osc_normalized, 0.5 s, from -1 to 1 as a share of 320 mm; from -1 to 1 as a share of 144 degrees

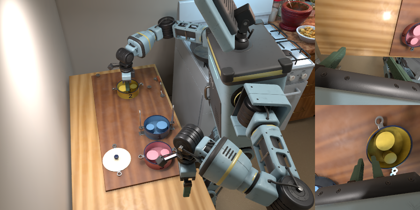R 497 -273 103, 1 0 -100, 5 -100 0, 21. L 277 420 266, -1 0 -100, 0 -100 0, 110. Base. Camera 402 922 1097, -5 -72 -69, -100 6 0

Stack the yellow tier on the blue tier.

[0.002, 0.000, -0.123, 0.000, 0.000, 0.000, 0.62, 0.000, 0.000, 0.000, 0.000, 0.000, 0.000, -1.00, 0.000, 0.000, 0.000]
